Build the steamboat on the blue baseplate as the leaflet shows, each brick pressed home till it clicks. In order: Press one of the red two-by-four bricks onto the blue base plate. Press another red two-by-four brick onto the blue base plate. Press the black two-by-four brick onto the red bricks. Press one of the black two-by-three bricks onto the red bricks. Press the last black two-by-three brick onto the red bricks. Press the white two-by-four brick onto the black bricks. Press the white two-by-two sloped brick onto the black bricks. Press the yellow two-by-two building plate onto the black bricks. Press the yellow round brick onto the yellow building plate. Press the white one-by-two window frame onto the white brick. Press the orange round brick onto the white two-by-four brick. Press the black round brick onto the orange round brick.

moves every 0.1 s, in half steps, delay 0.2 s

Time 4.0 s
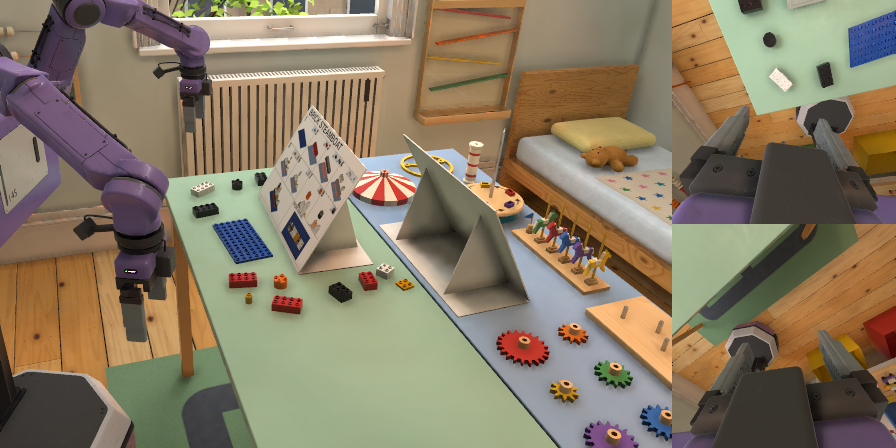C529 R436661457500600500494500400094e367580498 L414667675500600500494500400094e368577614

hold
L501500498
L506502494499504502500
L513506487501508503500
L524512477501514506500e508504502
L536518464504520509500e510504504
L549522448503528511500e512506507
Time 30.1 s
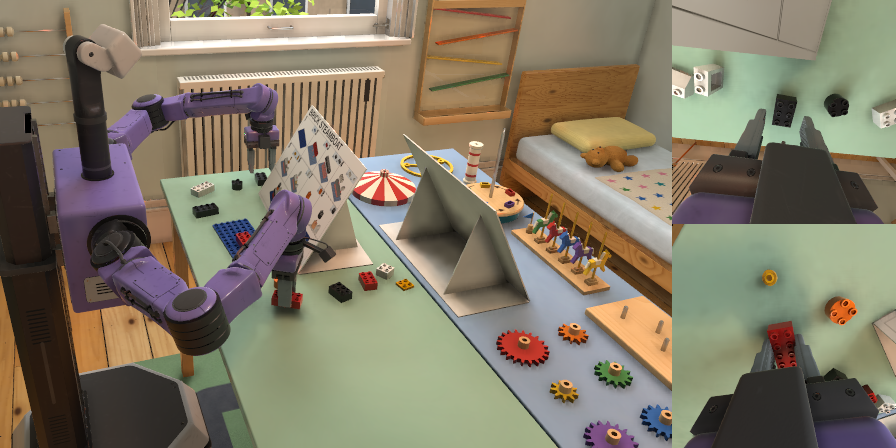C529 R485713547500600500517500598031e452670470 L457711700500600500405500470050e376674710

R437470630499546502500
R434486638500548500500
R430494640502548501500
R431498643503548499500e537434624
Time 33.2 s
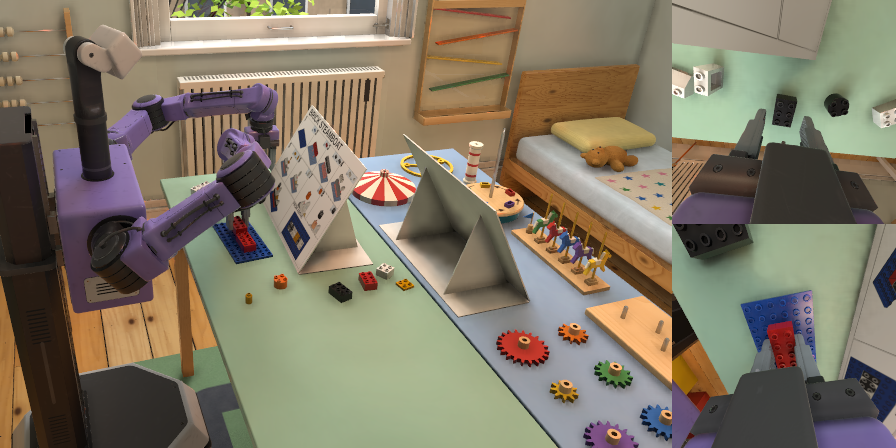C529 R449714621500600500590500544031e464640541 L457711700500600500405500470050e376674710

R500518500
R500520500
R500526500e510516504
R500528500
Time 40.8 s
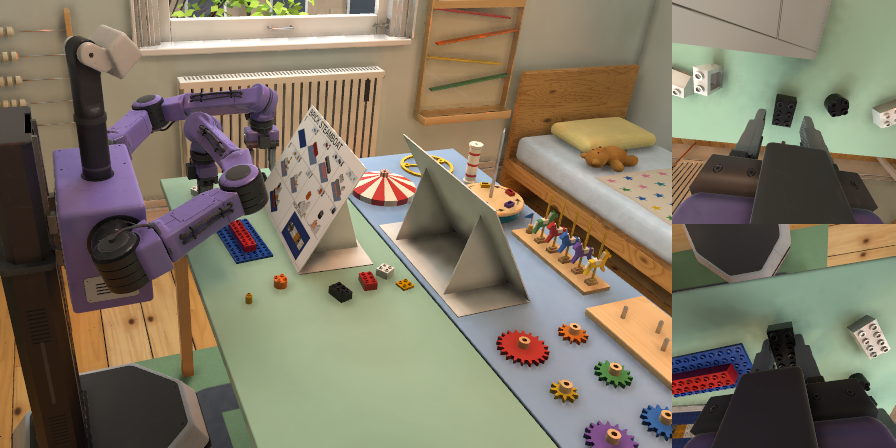C529 R425712646500600500463500593031e460660570 L457711700500600500405500470050e376674710

R529464464500554500500
R533472462500554500500e512464453
R535478458500554500500
R536484456500552500500
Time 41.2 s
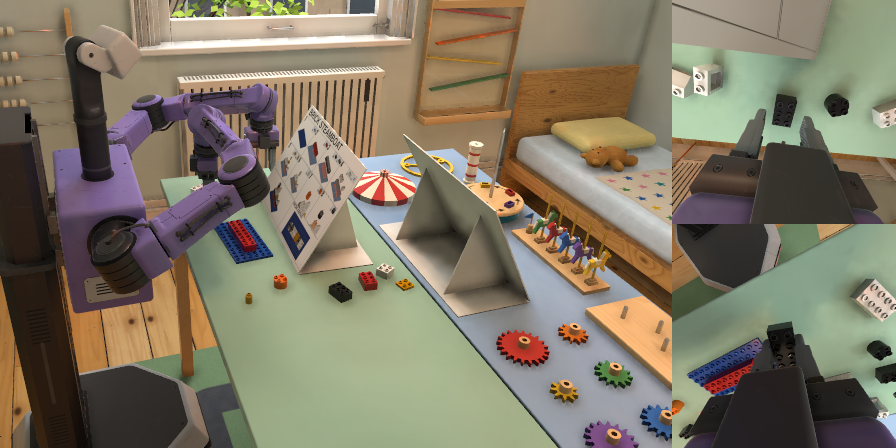C529 R429706642500600500490500600031e460653564 L457711700500600500405500470050e376674710

R537490455499552502500
R537494455499552502500
R537496455499554502500e513476449
R537498455498554499500e510478450
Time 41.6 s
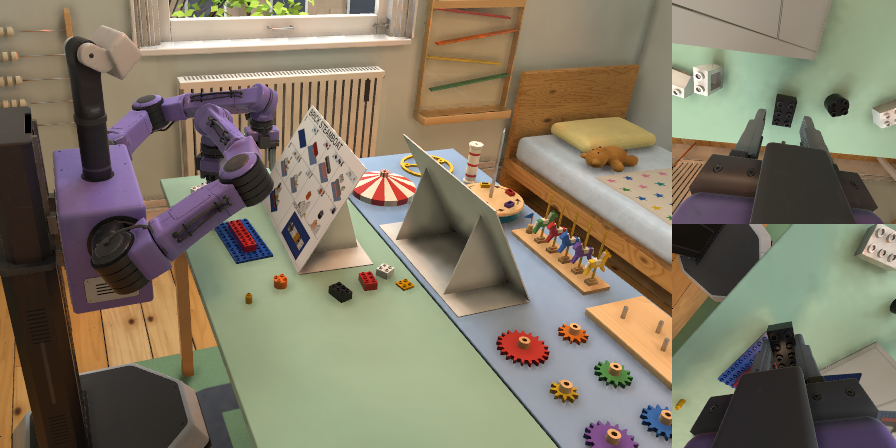C529 R434704635500600500518500598031e462648557 L457711700500600500405500470050e376674710

R537498455498554499500
R539500456498554499500
R539500456500554500500
R539500456500554500500
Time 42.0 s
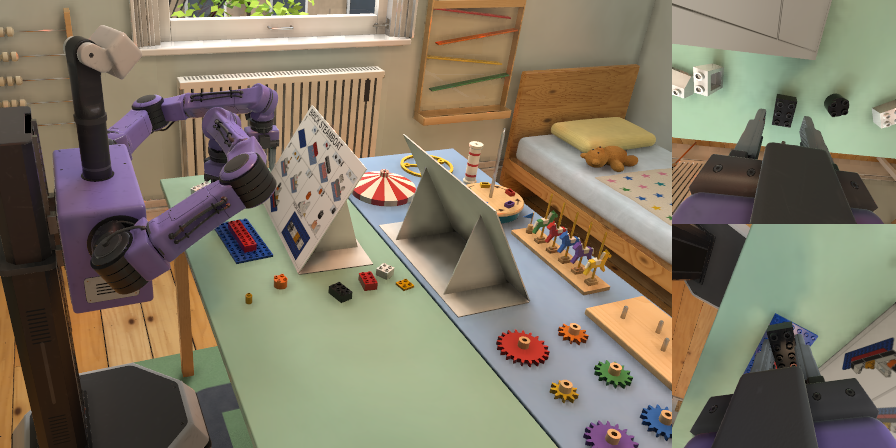C529 R440704628500600500545500590031e464644549 L457711700500600500405500470050e376674710

R537500455500552500500
R537500455499552502500e503484450
R537502455499552502500e502488452
R536508456500554500500e500490453
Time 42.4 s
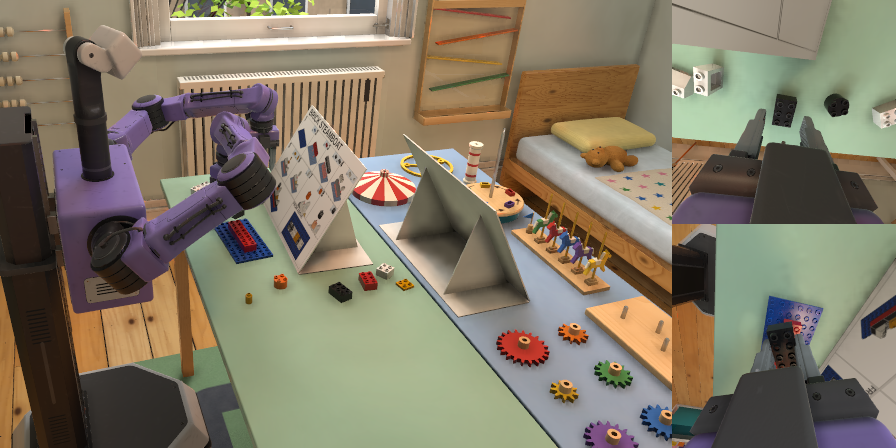C529 R446704622500600500568500574031e464641541 L457711700500600500405500470050e376674710

R535516458500552500500e500492458
R526524469498542499500
R517530480500530500500
R508532491
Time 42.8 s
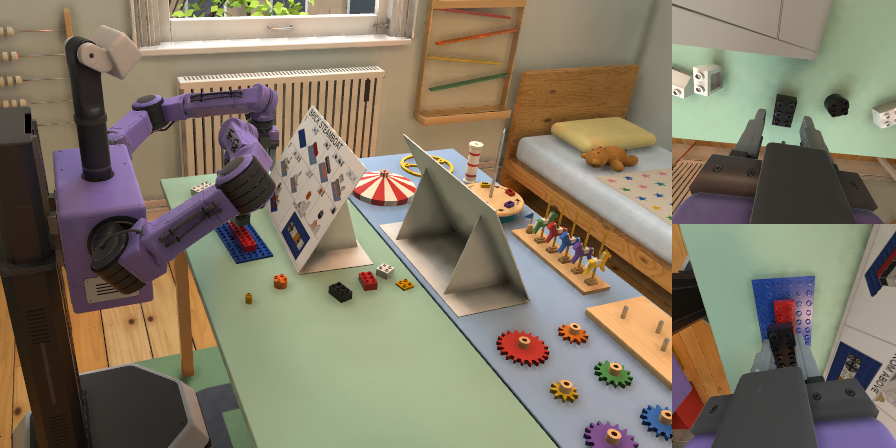C529 R451705615500600500585500552031e465639534 L457711700500600500405500470050e376674710

R502528497
R501518498
hold
hold
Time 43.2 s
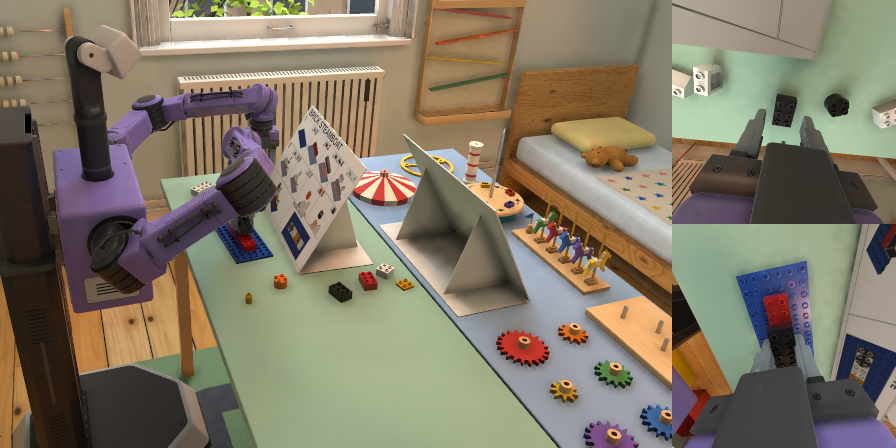C529 R453709614500600500590500544031e465639532 L457711700500600500405500470050e376674710

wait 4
R500502500
hold
R500506500
R500508500
R500512500
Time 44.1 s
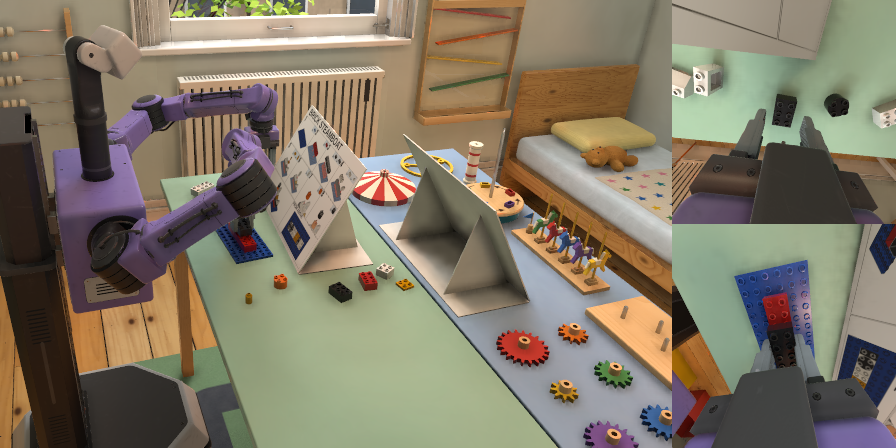C529 R453710614500600500590500544031e465640532 L457711700500600500405500470050e376674710

R500516500
R500518500
R500522500
R500526500
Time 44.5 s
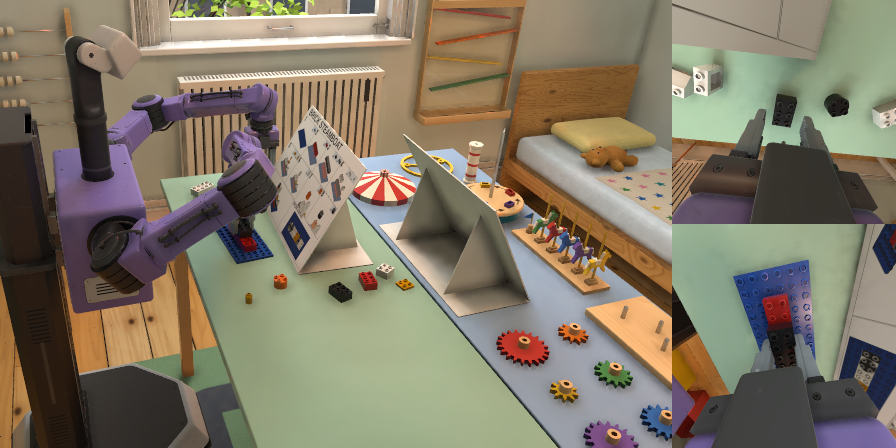C529 R453712614500600500590500544031e466640532 L457711700500600500405500470050e376674710

R500528500
R500526500
R500522500
R500512500
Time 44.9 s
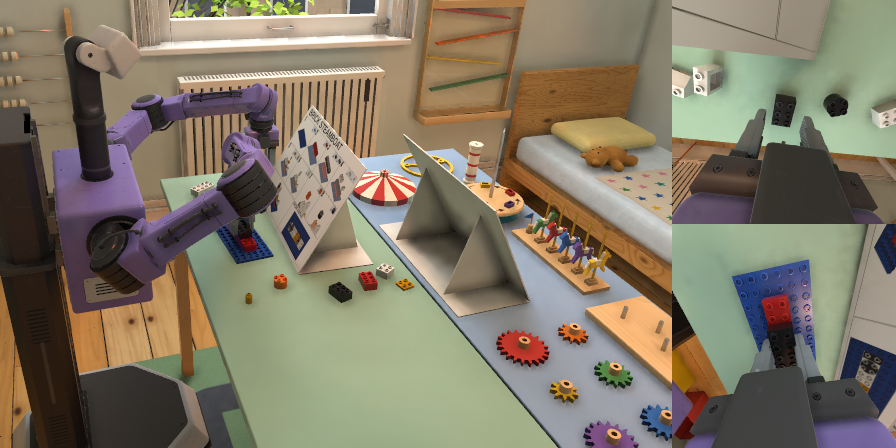C529 R453712614500600501590500544031e466640532 L457711699500600500405500470050e376674710

R500502500e502504501
R500500500e502504501
Re503504502
hold
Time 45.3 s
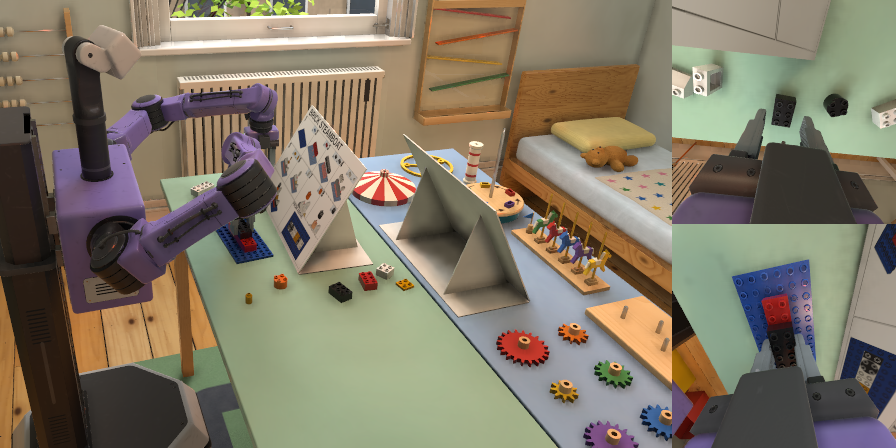C529 R453712614500600501590500544031e466640532 L457711700500600500405500470050e376674710

hold
hold
hold
R500500500500500500513
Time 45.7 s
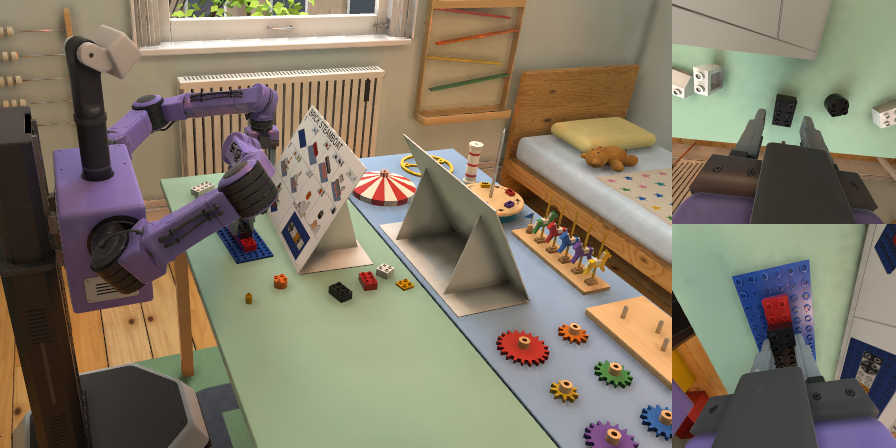C529 R453712614500600500590500544031e466641532 L457711700500600500405500470050e376674710

hold
hold
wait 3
R498478499
R501458494500500500503
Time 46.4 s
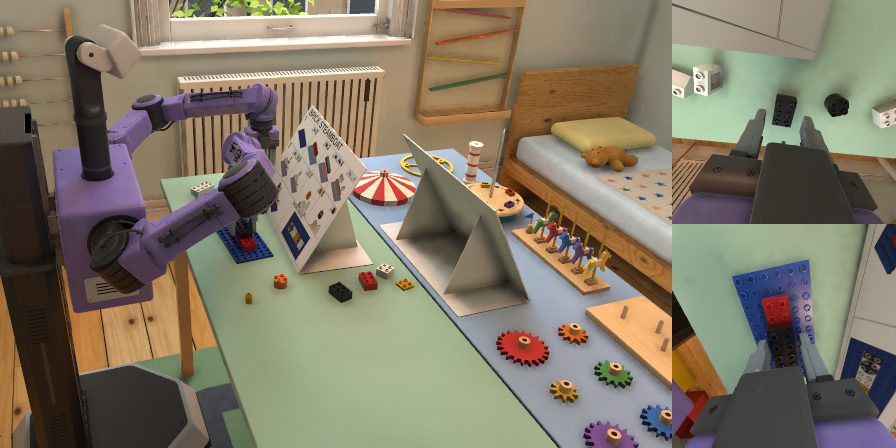C529 R453712614500600500590500544044e466641532 L457711700500600500405500470050e376674710

R511442467500498500500
R524440435498494499506e493488428
R538456399499492502500e499504391
R549474375499490502500e500520371
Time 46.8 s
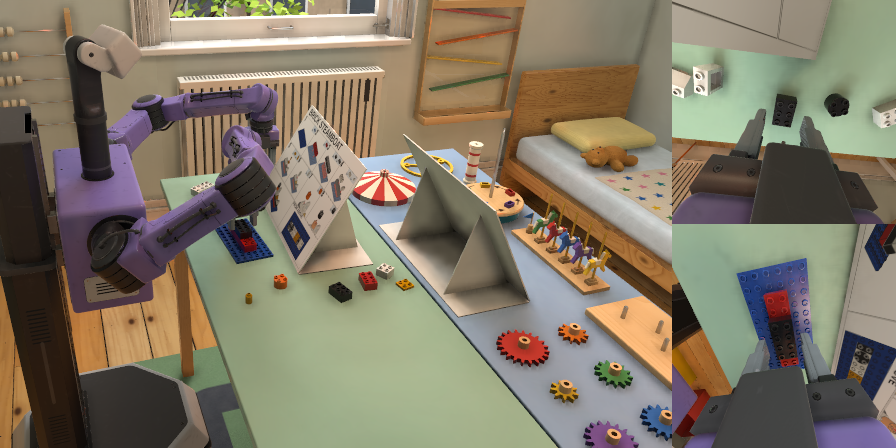C529 R454707612500600500590500544050e465639530 L457711700500600500405500470050e376674710

R560490363499490502500e497534360
R569498361498490499500e491544361
R582500367498490499500e486550370
R592502373498490499500e482554384
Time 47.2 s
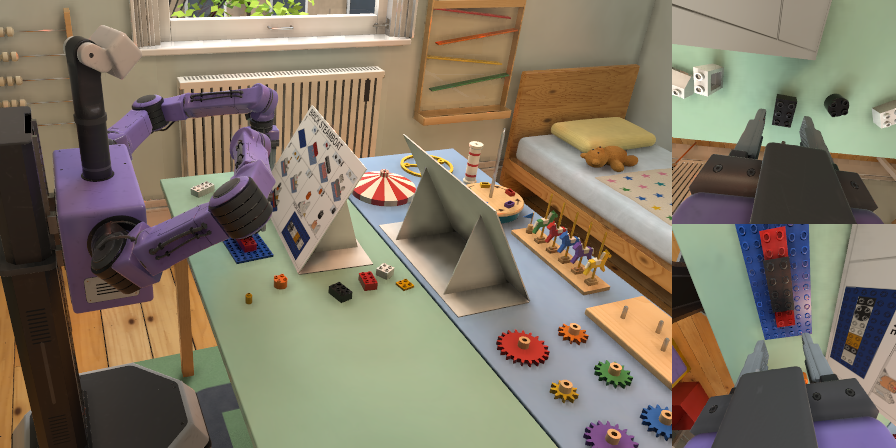C529 R461702594499600501588500548050e465640513 L457711700500600500405500470050e376674710

R606502384497490501500e483554405
R617502398497490501500e487552426
R629502412497490501500
R638502425498490499500
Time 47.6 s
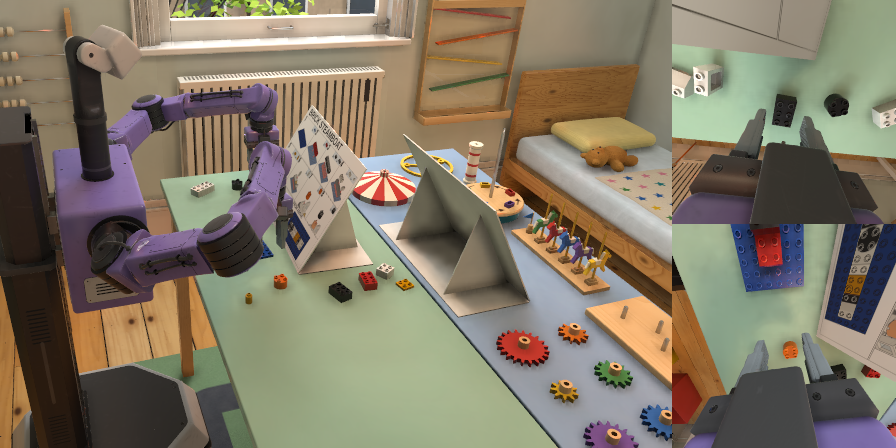C529 R475702576500600501585500553050e463648494 L457711700500600500405500470050e376674710

R645502439498490499500
R649506448498490499500
R640518459498490499500
R624534466498490499500e528530524
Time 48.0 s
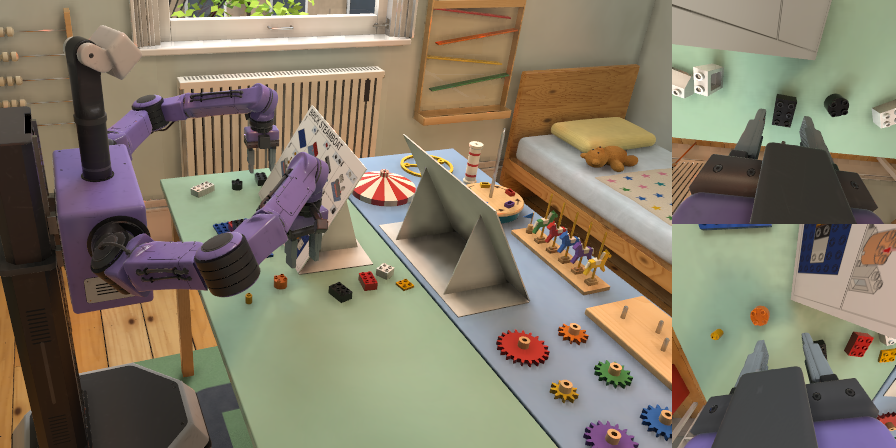C529 R495702565499600501582500557050e462654488 L457711700500600500405500470050e376674710

R589548477
R555552487
R525542494
hold
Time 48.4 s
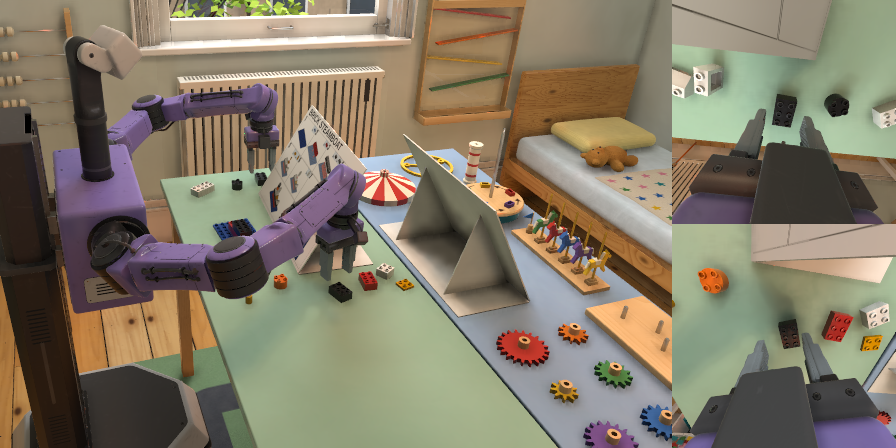C529 R513707560499600500579501561050e466658491 L457711700500600500405500470050e376674710

hold
hold
hold
hold
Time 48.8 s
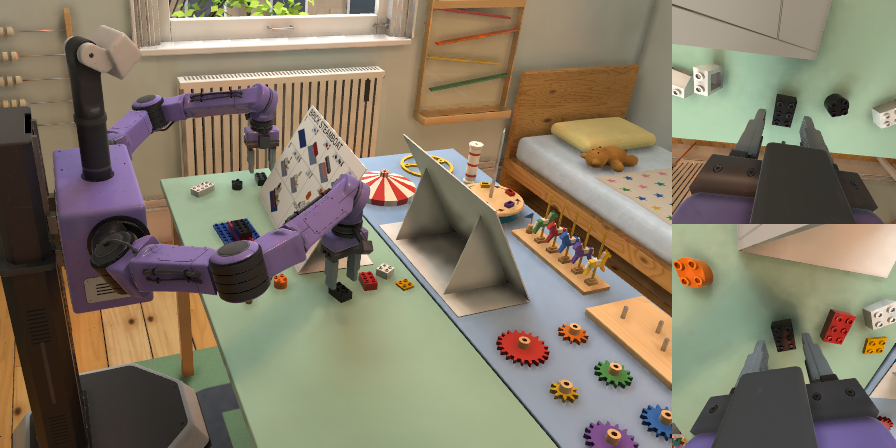C529 R515711560499600500579501561050e467660491 L457711700500600500405500470050e376674710

R500518500
R500534500
R500548500
R501546498
R500534500
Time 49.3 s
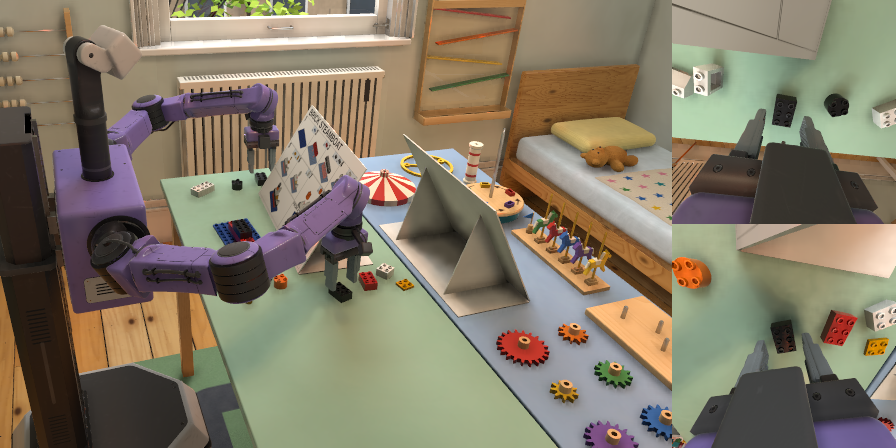C529 R515713560500600500579500561050e467661491 L457711700500600500405500470050e376674710

hold
R500508500
hold
hold
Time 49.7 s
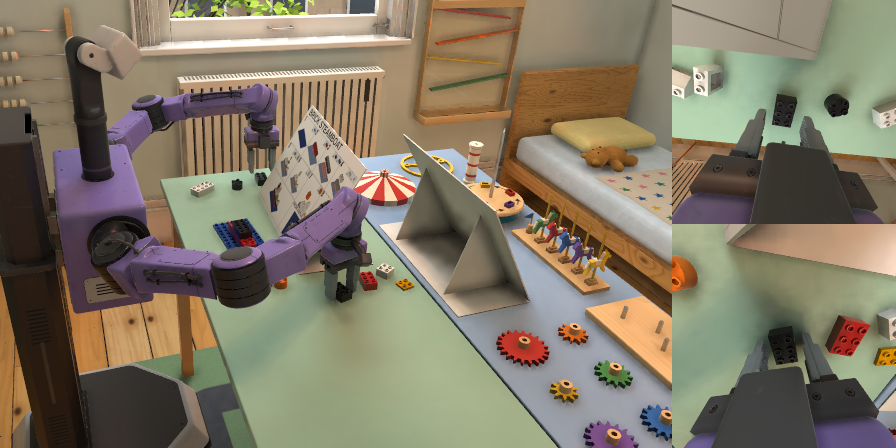C529 R515718560499600500579501561050e468663491 L457711700500600500405500470050e376674710

R500500500500498500460
R500500500500498500460
R500500500500498500462
R500500500500500500500
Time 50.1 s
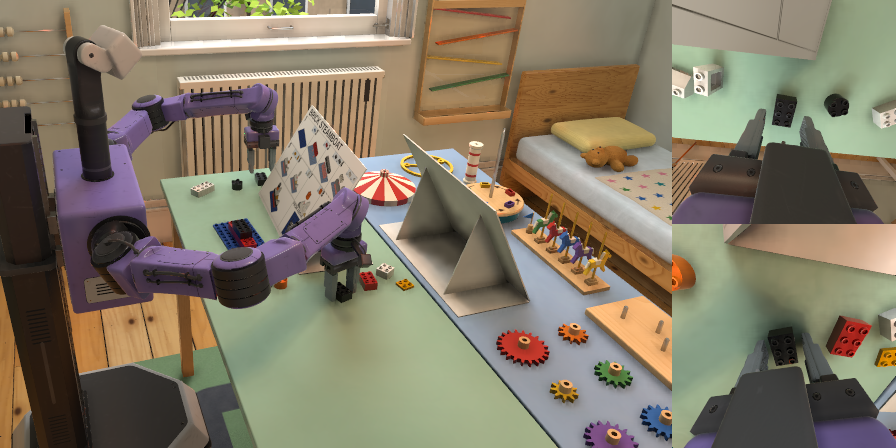C529 R515719560500600500579500561039e468663491 L457711700500600500405500470050e376674710

hold
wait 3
R497478501
R493454503500502500500
R473422509500504500500e489472498
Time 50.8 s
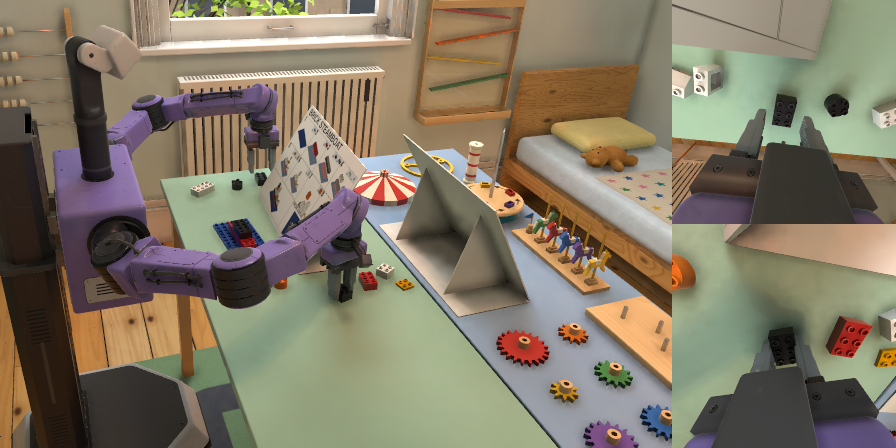C529 R515719560500600500579500562031e468663491 L457711700500600500405500470050e376674710

R447402517500508500500
R415404528500510500500
R390418538500512500500
R373444551500512500500
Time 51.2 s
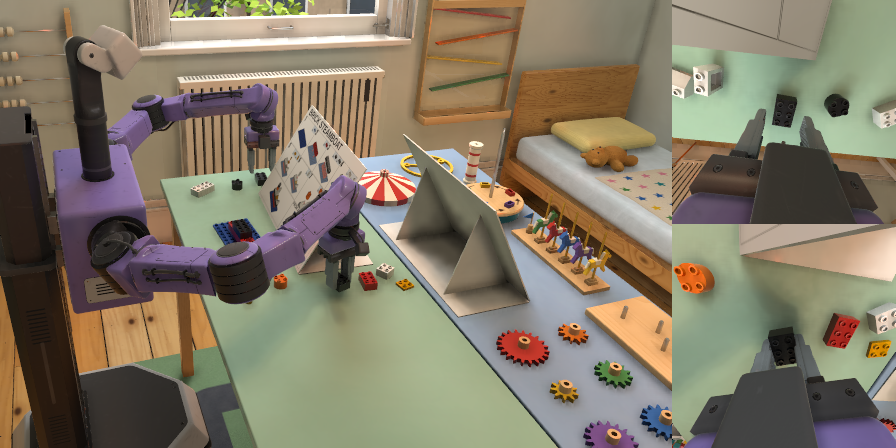C529 R512710561500600500580500560031e466660491 L457711700500600500405500470050e376674710

R364466562499512502500e488460509
R363484573499512502500
R367494583499512502500
R373498596501512503500
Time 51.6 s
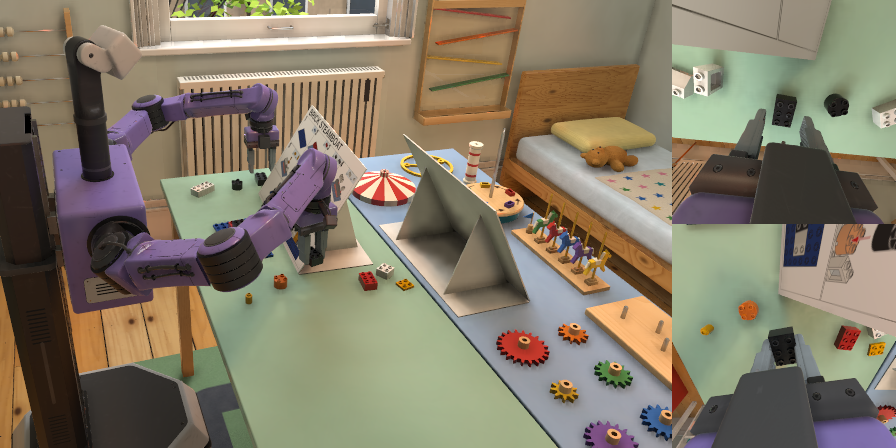C529 R495700567501600500583499555031e463652490 L457711700500600500405500470050e376674710

R380500604501512503500e507450580
R390500611502512501500e508452594
R400502613502512501500e507456603
R417508601502510501500e504466596
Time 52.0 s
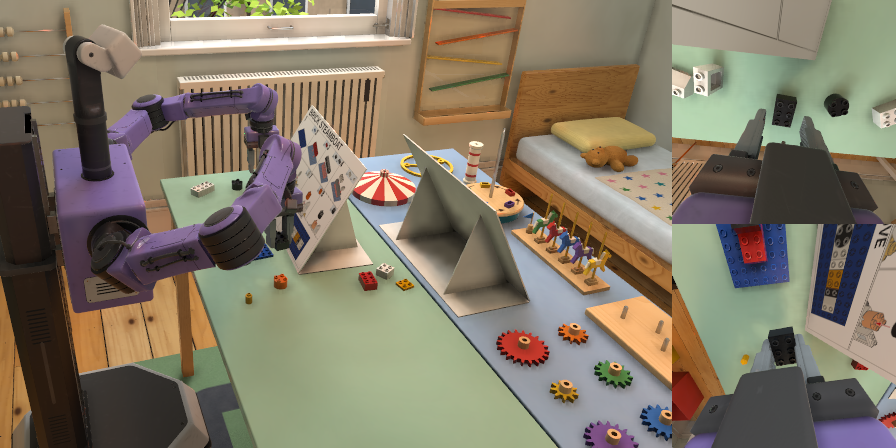C529 R476699581500600499587500550031e463645498 L457711700500600500405500470050e376674710

R434516584502508501500e505476583
R457526558
R475534534
R488534516502502501500
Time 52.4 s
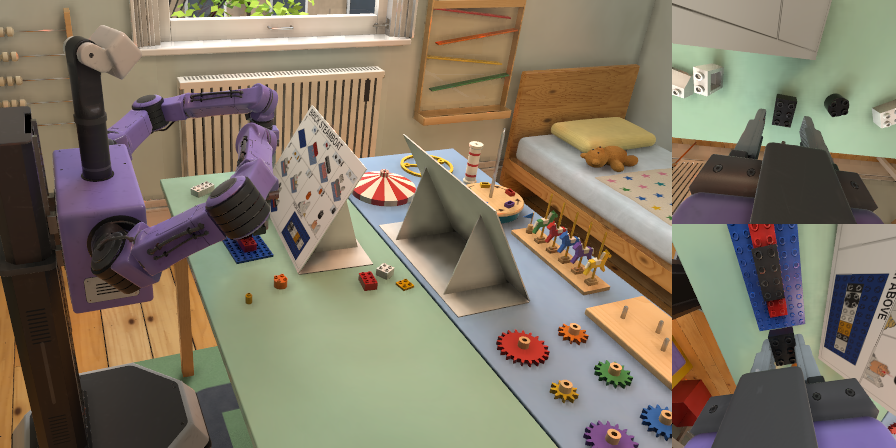C529 R462699596500600499589500545031e464639513 L457711700500600500405500470050e376674710

R494530506
hold
hold
R500504500
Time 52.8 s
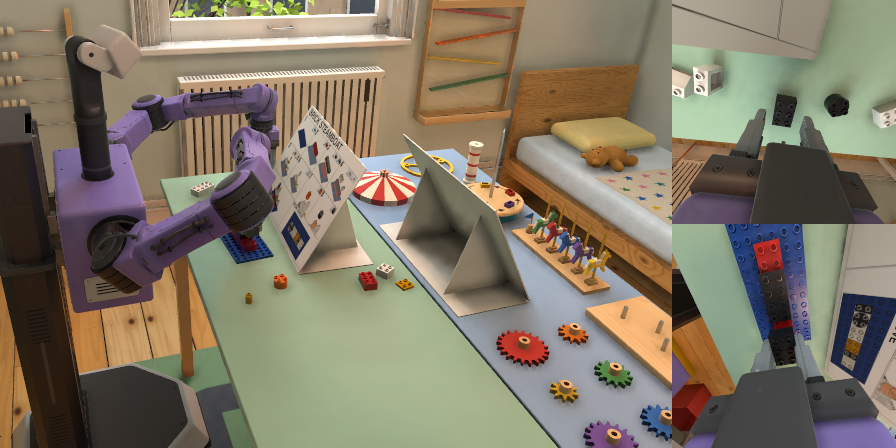C529 R459704600500600500590500544031e465639517 L457711700500600500405500470050e376674710

hold
hold
hold
hold
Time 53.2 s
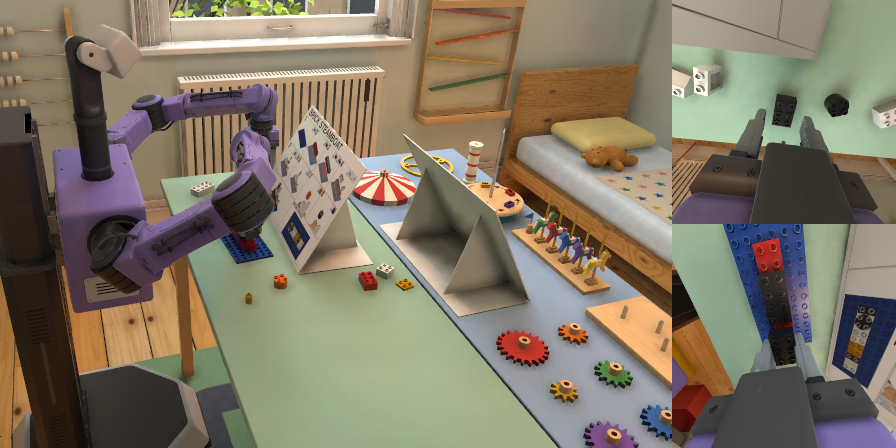C529 R459706600500600500590500544031e465640517 L457711700500600500405500470050e376674710

R500512500
R502522501
R501530503
R500530504
R498524503
R499520502
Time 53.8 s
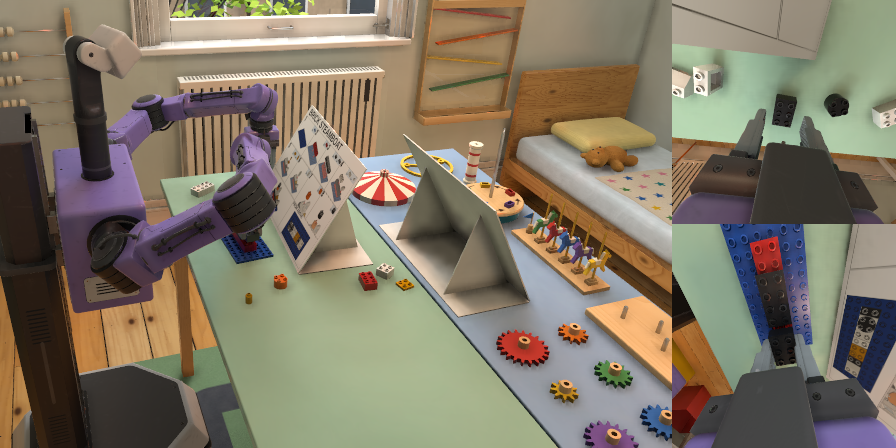C529 R459708600500600500590500544031e466641518 L457711700500600500405500470050e376674710

R498518499
R500518500
R500520500e508514502
R500522500
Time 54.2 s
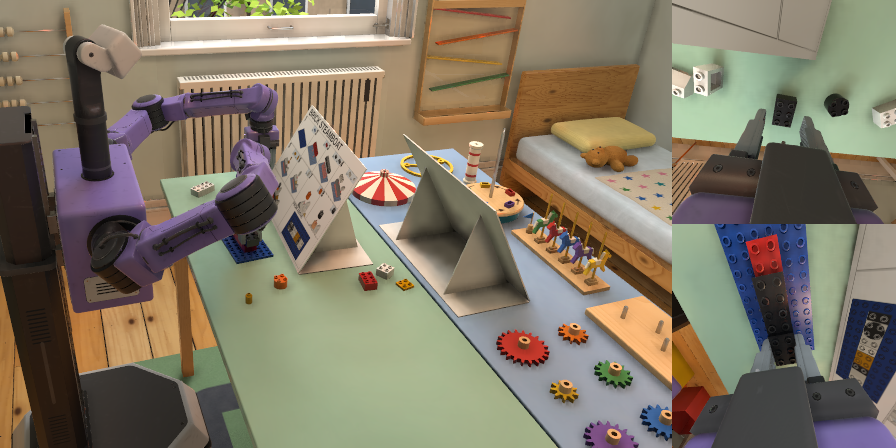C529 R459711601500600500590500544031e467642519 L457711700500600500405500470050e376674710

hold
hold
R500508500
R500500500
